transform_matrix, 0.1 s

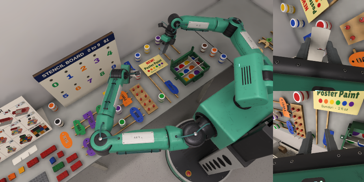R 601 4 199, -14 48 -87, 20 -84 -50, 30. L 612 250 159, 32 -51 -80, -61 53 -58, 39. Base. Camera 4 526 1221, 40 -20 -89, -55 -83 -7
right matrix: 0.969 0.203 -0.141 0.601 0.246 -0.843 0.477 0.004 -0.022 -0.497 -0.867 0.199; gripper: 0.030
left matrix: -0.719 -0.615 0.324 0.612 -0.681 0.530 -0.506 0.250 0.139 -0.584 -0.799 0.159; gripper: 0.039
base: 0.000 0.000 0.000

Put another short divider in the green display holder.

right matrix: 0.962 0.221 -0.160 0.619 0.273 -0.797 0.539 0.034 -0.008 -0.562 -0.827 0.213
left matrix: -0.812 -0.492 0.315 0.602 -0.572 0.561 -0.598 0.196 0.118 -0.666 -0.737 0.167; gripper: 0.029
